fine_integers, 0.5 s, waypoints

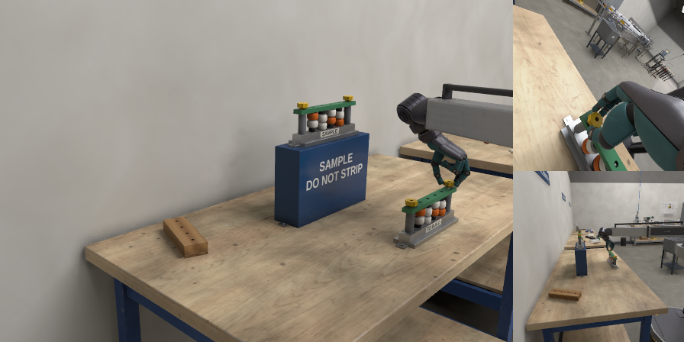R 708 -293 122, 1 -1 -100, -79 -62 0, 26, tips 15 27 122, 24 68 123, 6 69 123, -8 29 64, -17 31 57. Base. Camera -78 921 526, 79 -55 -27, -58 -82 0
70803,-29284,12197,28167,-13714,206,2617,1498,2706,12206,2388,6788,12281,568,6859,12312,-812,2862,6444,-1731,3108,5654,0,0,0

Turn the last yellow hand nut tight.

70814,-29352,12177,28758,-12498,110,3879,1551,2066,12213,2388,7488,12281,568,7459,12313,-813,3057,7403,-1763,3188,6560,-2,0,0
